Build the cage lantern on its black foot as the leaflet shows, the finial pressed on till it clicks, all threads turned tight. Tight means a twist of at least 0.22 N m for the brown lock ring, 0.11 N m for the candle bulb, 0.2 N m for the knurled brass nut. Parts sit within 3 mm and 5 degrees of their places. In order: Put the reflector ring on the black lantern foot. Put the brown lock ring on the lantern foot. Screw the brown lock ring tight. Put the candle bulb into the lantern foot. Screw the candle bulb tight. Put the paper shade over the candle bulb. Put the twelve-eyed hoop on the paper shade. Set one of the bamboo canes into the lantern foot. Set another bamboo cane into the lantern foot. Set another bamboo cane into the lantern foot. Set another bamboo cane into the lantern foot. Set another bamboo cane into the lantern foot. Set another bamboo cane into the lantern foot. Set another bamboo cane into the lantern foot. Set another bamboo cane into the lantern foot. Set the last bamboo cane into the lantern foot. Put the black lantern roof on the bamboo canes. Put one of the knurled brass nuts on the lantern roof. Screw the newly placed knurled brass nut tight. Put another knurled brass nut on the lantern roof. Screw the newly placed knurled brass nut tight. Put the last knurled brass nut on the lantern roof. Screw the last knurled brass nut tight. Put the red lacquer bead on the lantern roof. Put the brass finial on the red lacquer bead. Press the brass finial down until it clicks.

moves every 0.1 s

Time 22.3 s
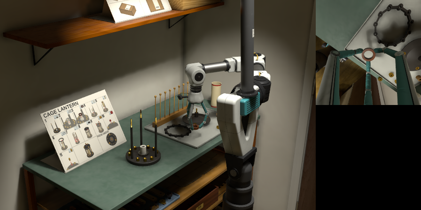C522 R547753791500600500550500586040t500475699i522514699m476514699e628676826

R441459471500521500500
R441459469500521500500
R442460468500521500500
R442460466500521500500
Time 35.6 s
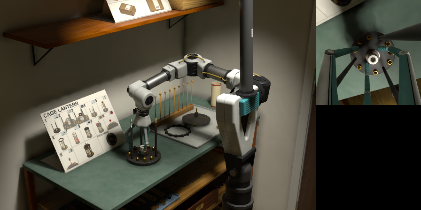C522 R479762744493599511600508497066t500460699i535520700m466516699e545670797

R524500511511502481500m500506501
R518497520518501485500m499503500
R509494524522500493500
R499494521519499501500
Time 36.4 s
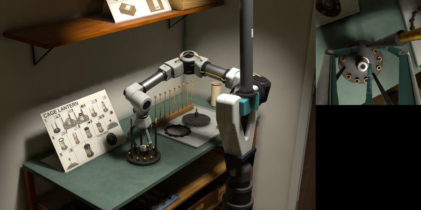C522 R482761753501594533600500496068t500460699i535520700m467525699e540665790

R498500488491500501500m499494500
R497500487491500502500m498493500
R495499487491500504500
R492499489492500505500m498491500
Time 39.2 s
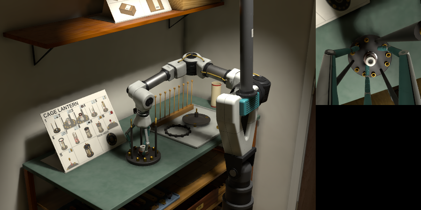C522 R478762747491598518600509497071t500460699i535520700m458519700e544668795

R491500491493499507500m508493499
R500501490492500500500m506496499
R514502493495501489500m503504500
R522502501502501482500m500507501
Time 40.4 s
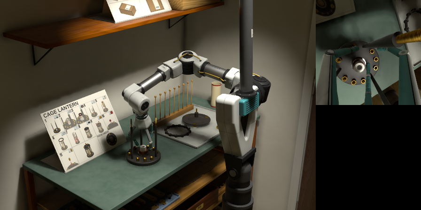C522 R485761755507593537600494495067t500460699i535520700m466520699e539664788

hold
R495499496499500504500
R491499494497499507500
R492499492495499507500
R496499490493499504500
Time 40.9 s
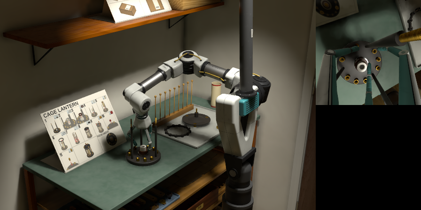C522 R483761754502594535600499496067t500460699i535520700m467524700e540664789

R498500488491500502500m497496500
R497500487491500501500
R495500487491500503500m495494500
R493500488492500504500m496492500
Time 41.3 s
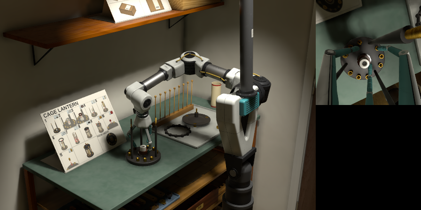C522 R482761751500596527600501497069t500460699i535520700m467527700e542666792

R492500490493500506500m497490500
R491499492494500507500m499488499
R489499495496500509500m501487499
R489499496497500509500m504489499
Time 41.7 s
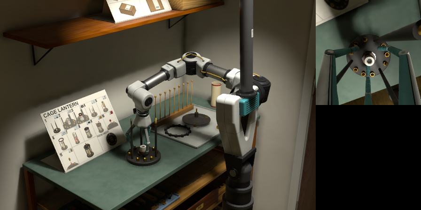C522 R479762747493598519600508497071t500460699i535520700m459521700e544668795

R491500493494499508500m506492499
R495501490492499504500m507495499
R507502491493500494500m504502500
R518502496498501485500m501506501
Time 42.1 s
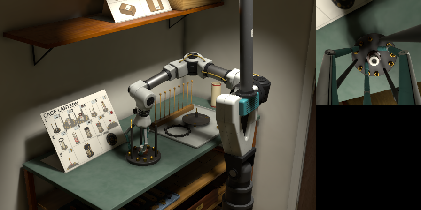C522 R477762744488599512599513497065t500460699i535520700m465513699e546670797

R524500506507502481500m500507501
R522498515515502482500
R513495522520501489500m499502500
R504494524522500496500
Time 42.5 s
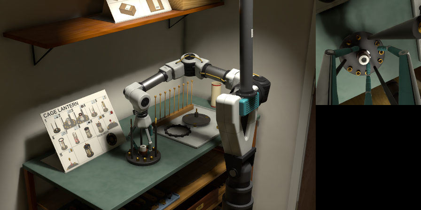C522 R485762749507597523600494495067t500460699i535520700m466520700e541668792

R495495516515499504500
R490496506507498508500
R492498497498499507500
R495499492494499504500
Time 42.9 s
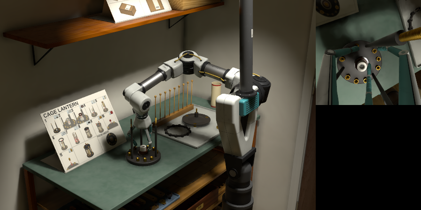C522 R483761754503594535600498496069t500460699i535520700m465523700e540664790

R497500489492500502500m500495500
R497501487491500502500m499493500
R496500486491500503500
R494500488491500504500
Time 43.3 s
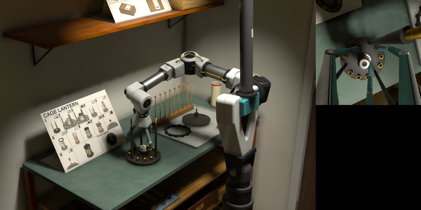C522 R482762750500597526600501497069t500460699i535520700m467527700e542666792

R491499489493500506500m497490499
R490499491494500507500m499488499
R488499494496500509500m500486499
R489499495496499509500m503487499
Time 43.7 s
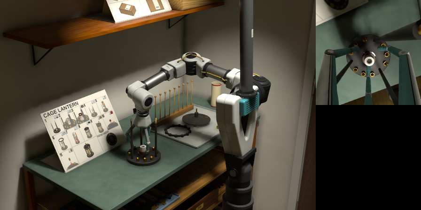C522 R479762747494598520600507497071t500460699i535520700m460523700e544668795

R490500493494499508500m506490499
R495501490492499504500m507494499
R507502491493500495500m504501500
R518501496498501485500m501507501
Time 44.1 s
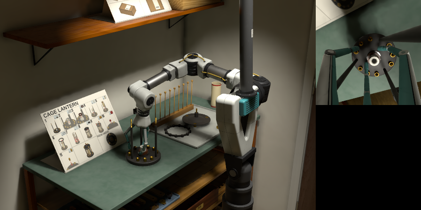C522 R477762744488599512599513497065t500460699i535520700m465512699e546670797

R524500506507502481500m500508501
R522498515515502482500e482490478
R513496522520501489500m499502500e482484476
R504494524522500497500e485482478
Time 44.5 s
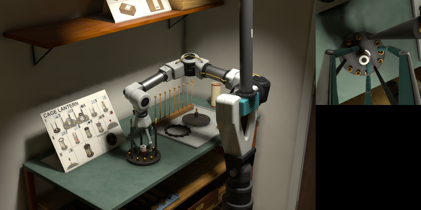C522 R485762749507597523600494495067t500460699i535520700m466520700e541668792

R495494516515499504500e493486488
R490496506507498508500e500492498
R492498497498499507500e504499505
R496500492494500504500e506502508
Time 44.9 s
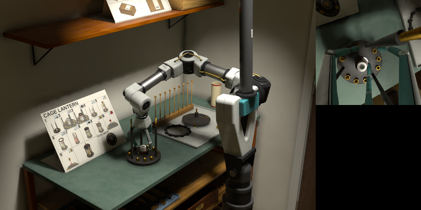C522 R483761754502594534600499496068t500460699i535520700m466524700e540664789

R497500489492500502500m499495500
R497500487491500502500
R496500486491500503500
R494500487491500504500
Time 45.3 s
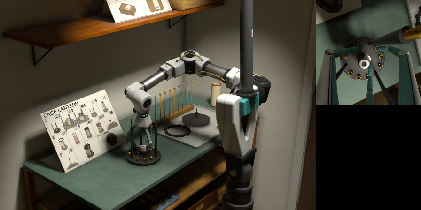C522 R482761751500596527600501497068t500460699i535520700m468527700e542665792

R491500489493500506500m497490500
R490499492494499507500m499488499
R489499494496499508500m500486499
R488499495496499509500m503487499
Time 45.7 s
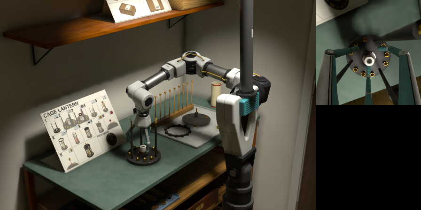C522 R479762747493598519600508498071t500460699i535520700m459521700e544667795

R490500493494500508500m506490499
R495501490492500504500m507494499
R507502491493501495500m504501500
R519502496498501485500m501507501
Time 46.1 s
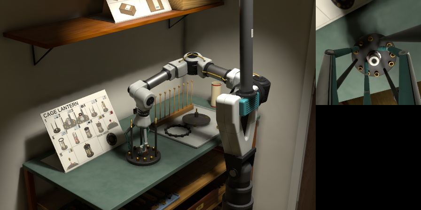C522 R477762744488599512599513497065t500460699i535520700m465512699e546669797

R523500506507501481500m500508501
R522498515515501482500
R513495523520501489500m499502500
R505494524522500496500
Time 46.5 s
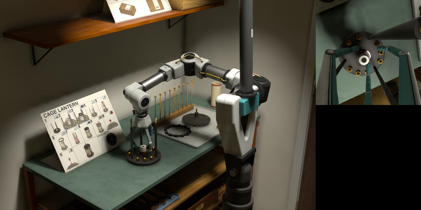C522 R484763748506598520600495496067t500460699i535520700m466520700e541667792

R500495518517500500500
hold
hold
hold
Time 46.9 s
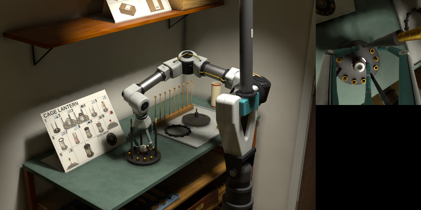C522 R485761755507593537600494495067t500460699i535520700m465520700e538664788

hold
hold
R496498497498499504500
R492498495497498507500
R492499492494499507500
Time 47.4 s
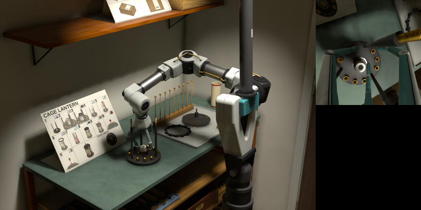C522 R483761754504593536600497496067t500460699i535520700m465521700e539664789

R495500490493499504500
R497500488491500502500
R497500487491500502500m496495500
R496500487491500503500
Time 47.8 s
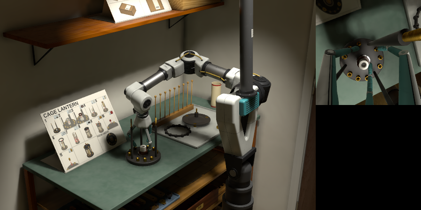C522 R482761751500596528600501497068t500460699i535520700m468527700e541665792

R494500488492500504500m496492500
R492500490493500506500m498490500
R490499492494500507500m499488499
R489499494496500508500m500487499
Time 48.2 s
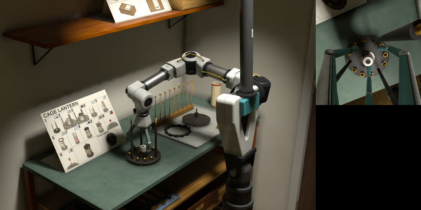C522 R480762747495598520600506497071t500460699i535520700m461525700e543667794

R488499495497500509500m503488499
R491500493495499507500m506491499
R496501490492499504500m507495499
R508502492493500494500m504501500
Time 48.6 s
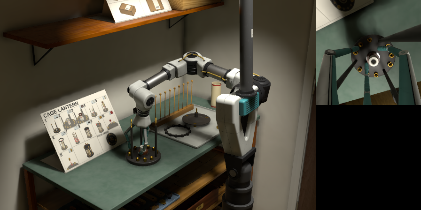C522 R476762745487598514599514497066t500460699i535520700m464513699e545668797

R518502497498501485500m501506501
R523500506507502481500m500507501
R522498515514502482500
R514496522520501489500m499502500
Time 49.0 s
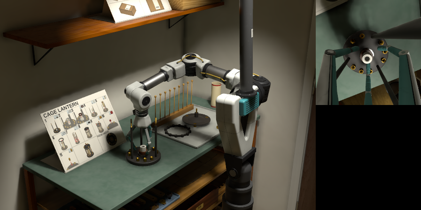C522 R483763747504598517600497496067t500460699i535520700m466520700e542669794

R504494524522500497500
R495495515515499504500
R490496505507498508500
R492498497498499507500
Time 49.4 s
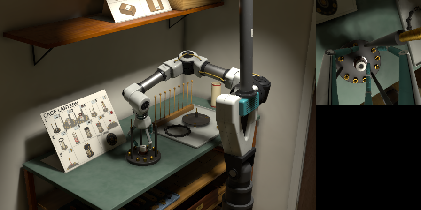C522 R484761754505594535600496495067t500460699i535520700m465520700e539664789

R495499492494499504500
R497500490492500502500m499496500
R497501487491500502500m498494500
R496500487491500503500e507503509
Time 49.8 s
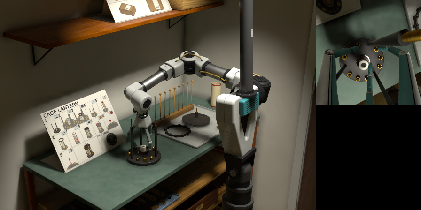C522 R482761752501596529600500497068t500460699i535520700m468526700e541665792

R494499487491500504500e507503509
R491499488493500506500e507503509
R489499490494500507500m497490499
R488499493496500509500m497488499
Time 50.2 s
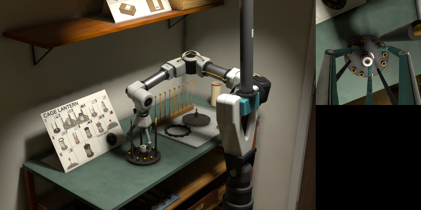C522 R481762748496598521600504497071t500460699i535520700m464528700e543666794

R488498495496499509500m500485499
R490499493494499508500m503486499
R495500490492500504500m506491499
R507502491493501495500m504501500
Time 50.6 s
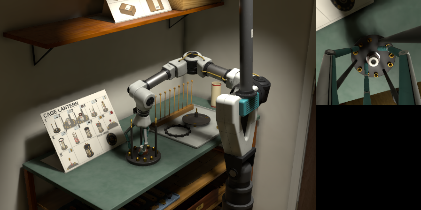C522 R476762745487598514599514497066t500460699i535520700m463512699e545667797

R519502496498501485500m502507501
R524501506507501481500m501507501
R522498515515501482500
R513496523520501489500m499502500
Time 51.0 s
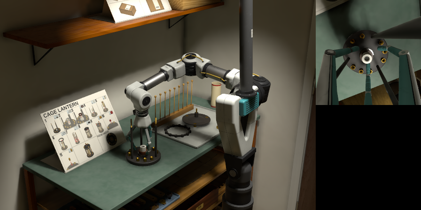C522 R482763746501599515600499496067t500460699i535520700m466519700e542668794

R504494524522500496500m499501500
R500495518517500500500
hold
hold
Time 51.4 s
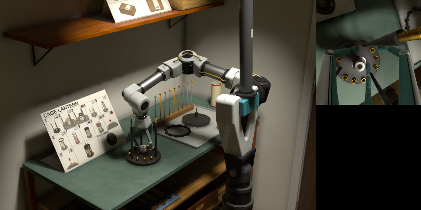C522 R485761754507593536600494495067t500460699i535520700m465520700e539664788

hold
hold
R500499499
R499500496497496500500
R498501491490490498500
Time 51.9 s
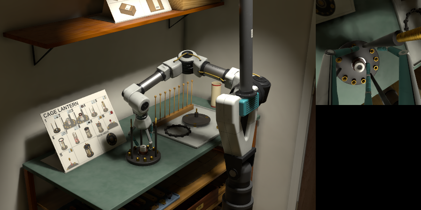C522 R485761755507593537600494495067t500460699i535520700m465520700e539664788

R497503485482482498500
R495505479475475498500
R495506478473473499500
R495505480476476501500
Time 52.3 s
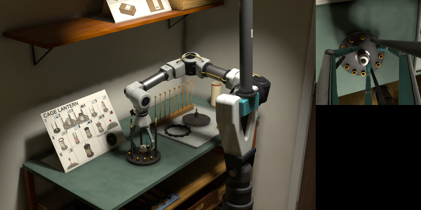C522 R483763748503599515598494521067t500460699i535520700m465520700e544669796

R496504485483483502500
R498502491491490502500
hold
hold
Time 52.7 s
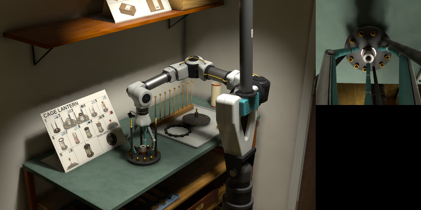C522 R482764743500600501593500536067t500460699i535520700m465520700e548674800

hold
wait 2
Rt500503500i497498500m503499500
Rt500505500i495497500m505498500
Rt500505500
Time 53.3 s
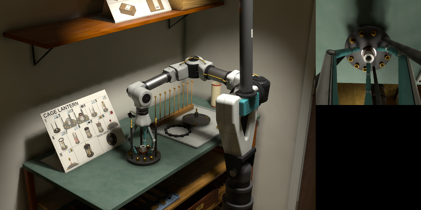C522 R482764743500600500593500536060t500464699i531518700m468518700e548674800

Rt500505500i495497500m504497500
Rt500505500i495497500m504497500
Rt500505500i495497500m504497500
Rt500505500i495497500m505498500
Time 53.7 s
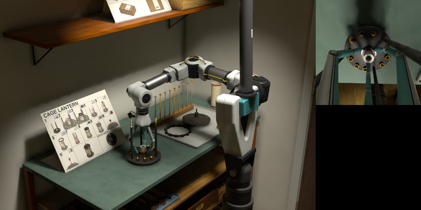C522 R482764743500600500593500536047t500470700i525514700m473515700e548674800

Rt500505500i495497500m505498500
Rt500505500i499499500m505497500
Rt500505500m501500500
Rt500504499i492496498m506497498
Rt500511496i481490494m516491495
Rt500515495i477487492m521487493
Rt500515495m521488493
Rt500517495i475486491m524486492
Rt500519494i472484489m526485490
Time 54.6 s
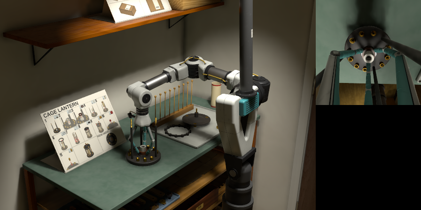C522 R482764743500600501593500537039t500476699i523513699m477513699e548674800

Rt500521493i470483488m528484489
hold
Ri471483489
R500499499499507500500t500520494m528484489
R501499499499520500500
R501499499500525500500
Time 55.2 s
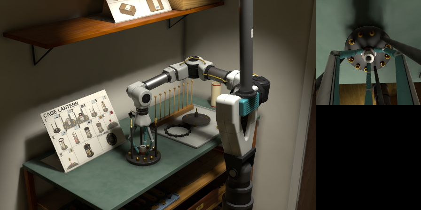C522 R482764743500600500595500530038t500476698i523512699m478515699e548674800

R501499498500520500500
Ri468489489m525480490
R500499499i466491489m522478490
Ri465492489m521476490
hold
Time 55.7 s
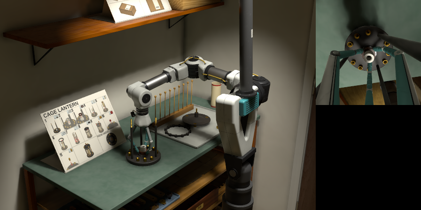C522 R482764743500600500599500514038t500476698i525509699m480517699e548674800

R500499499500502500500i465494489m521475490
R500499499500507500500
R500499499500511500500i464495489m520473490e500498500
R500499499500511500500
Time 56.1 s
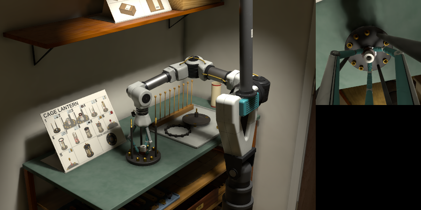C522 R482764743500600500600500507038t500476698i524509699m480517699e548674800

Ri464497489m520471489
hold
Ri463499489m519470489
Rt501520494i463499488m519469489
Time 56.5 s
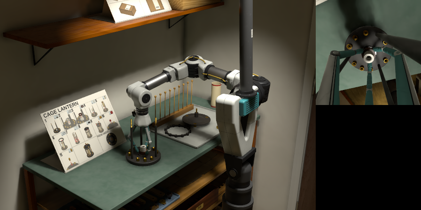C522 R482764744500600500600500504038t500476698i524509699m480517699e548673800

Rt501520494i462500488m519468489
R500499498500505500500
R500499498500510500500t501520494i463499488m519467488
R500499498500512500500
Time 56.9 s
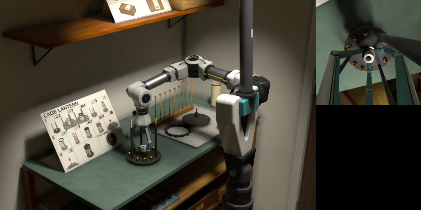C522 R482764744500600500600500501038t500476698i523511699m479517699e548673800

R500499498500510500500
hold
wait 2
R500498498t501516496i475493493m518480492
Rt500505499i490500498m505491498
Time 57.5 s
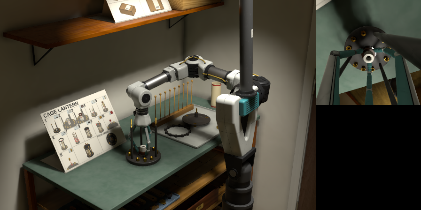C522 R482764744500600500600500494038t500476699i523511699m479517699e548673800

Rt500499500i500501500m499500500
R500498498t500499500i500501500m498500500
Rt500498500i500502500m498500500
R500496498t500498500i501502500m498500500
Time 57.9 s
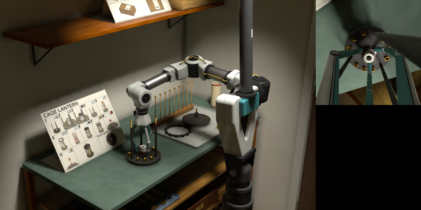C522 R482764743500600500600500493043t500474699i526511700m478519699e548673800

R501488498t500494500i504504500m495501500
R501477499t500492500i507506499m492501500
R501461499i505505500m493500500
R500446499t500497501i502502500
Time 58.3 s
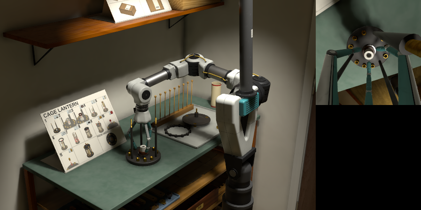C522 R482758743500600500600500492058t500465699i532518699m470519700e548670800

R500433499
R501424500t500499500m499499500
R504420503e512460500
R509420508500500499500e517460503
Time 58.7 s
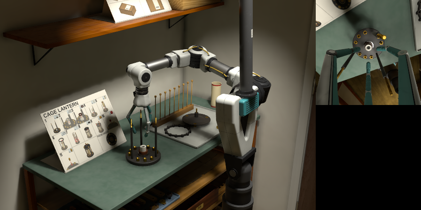C522 R482735744500600500600500492060t500464699i532518700m468518700e551658800

R521430520499500498500
R533444533498500497500
R544468546498500495500
R550488554498500495500
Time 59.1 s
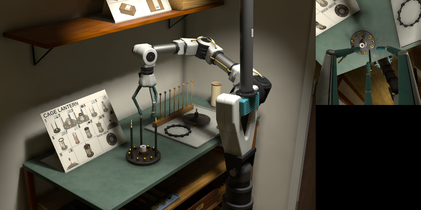C522 R491715753502600498600498492060t500464699i532518700m468518700e562650806

R553504556498500494500
R554514557498500494500
R555518556498500494500
R555520556498501494500e563518528
